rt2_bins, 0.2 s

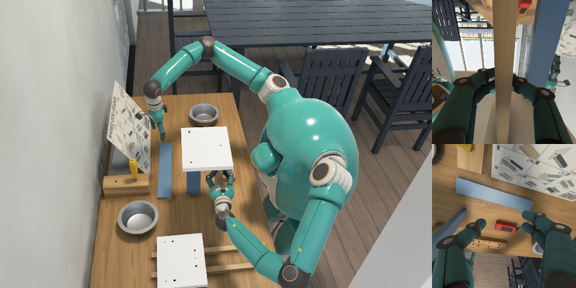R 502 -308 242, -6 -9 -99, 17 -98 8, 61, tips 0 -40 146, 12 38 147, -12 39 147. L 312 -37 232, -19 -98 -2, 98 -19 3, 11, tips 0 14 145, 12 -14 146, -12 -13 146. Base. Camera 619 884 1283, -22 -70 -68, -96 27 4

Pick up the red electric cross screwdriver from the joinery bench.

0 106 122 109 128 132 171 129 128 128 128 128 128 128 128 128 128 128 128 128 128 128 128 254 128 128 128 128 128 128 128 128 128 128 128 128
